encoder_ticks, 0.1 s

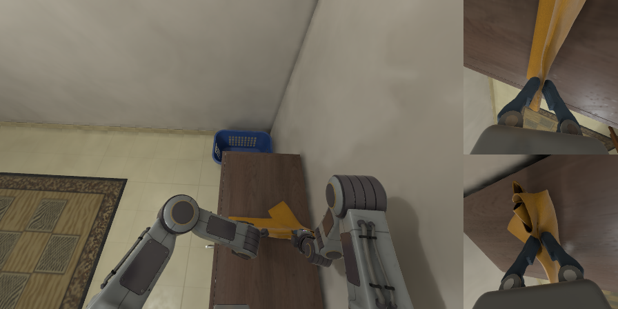R joints 98 4 -12 129 -16 47 80, 237 -268 97, 30 -3 -95, -95 8 -30, 3. L joints 76 -16 59 93 68 31 105, 257 -38 96, 30 -3 -95, -95 8 -30, 4. Torso joints 650. Base. Head 0 63. Camera 223 0 853, 45 0 -89, 0 -100 0
3168,2097,1916,3517,1869,2584,2962,3,2913,1870,2717,3103,2820,2406,3248,4,650,0,0,2048,2048,2764

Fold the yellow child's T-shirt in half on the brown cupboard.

3163,2096,1919,3512,1876,2574,2969,0,2907,1871,2715,3101,2816,2403,3244,0,650,0,0,2048,2048,2764
